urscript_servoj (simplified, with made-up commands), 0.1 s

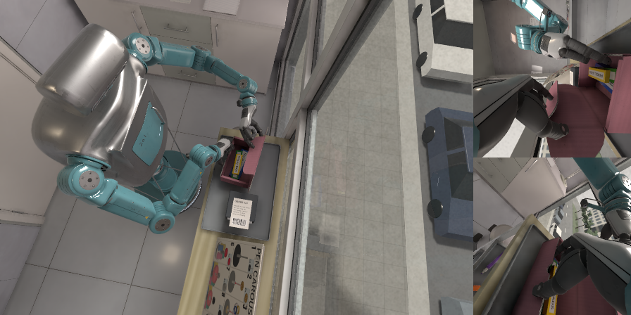R joints 41 13 -54 112 30 -79 -14, 432 27 65, 30 -9 -95, 29 96 0, 51, tips 17 2 125, 13 92 125, 6 43 73. L joints 43 38 -38 96 107 -46 -106, 544 82 162, 65 -52 -56, 37 85 -37, 40, tips 15 -9 124, 15 -85 126, 6 -44 74. Torso joints 331. Base. Camera 513 -334 1082, -4 33 -94, 98 18 3
right: servoj([0.7080, 0.2356, -0.9350, 1.9574, 0.5164, -1.3723, -0.2470])
right: rq_move(120)
right: set_thumb([0.017, 0.002, 0.125])
right: set_index([0.013, 0.092, 0.125])
right: set_middle([0.006, 0.043, 0.073])
left: servoj([0.7536, 0.6553, -0.6658, 1.6769, 1.8677, -0.7993, -1.8428])
left: rq_move(148)
left: set_thumb([0.015, -0.009, 0.124])
left: set_index([0.015, -0.085, 0.126])
left: set_middle([0.006, -0.044, 0.074])
set_torso([0.331])
set_base([0.000, 0.000, 0.0000])

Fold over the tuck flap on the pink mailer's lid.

right: servoj([0.7098, 0.2361, -0.9374, 1.9560, 0.5215, -1.3721, -0.2535])
right: set_thumb([0.015, 0.002, 0.125])
right: set_index([0.015, 0.091, 0.125])
left: servoj([0.7552, 0.6561, -0.6692, 1.6754, 1.8649, -0.8009, -1.8353])
left: rq_move(150)
left: set_index([0.017, -0.083, 0.126])
